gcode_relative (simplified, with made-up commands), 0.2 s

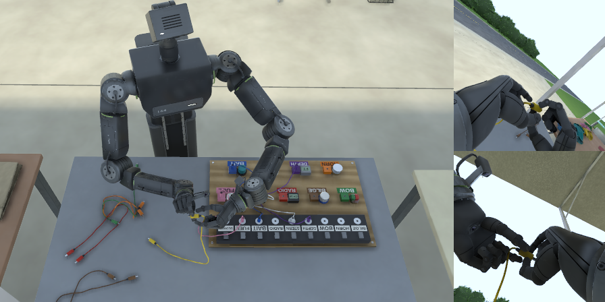R 594 -67 340, 100 -2 5, -5 -14 99, 3, tips 16 27 90, 15 49 91, 5 37 56, -8 35 49, -18 34 45. L 593 -48 338, -36 -92 -14, -93 36 2, 15, tips 13 -20 105, 13 -59 105, 6 -37 62, -8 -34 56, -17 -33 50. Base. Camera 1162 -169 1436, -57 21 -79, 31 95 3

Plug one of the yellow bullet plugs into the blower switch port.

T1 G91 G1 X0.0 Y0.0 Z0.0 A0.0 B0.0 C0.0 S0.2
T2 G91 G1 X0.1 Y-0.5 Z0.6 A0.0 B0.0 C0.0 S15.3
T2 M100 (middle) -1.0 0.1 0.8
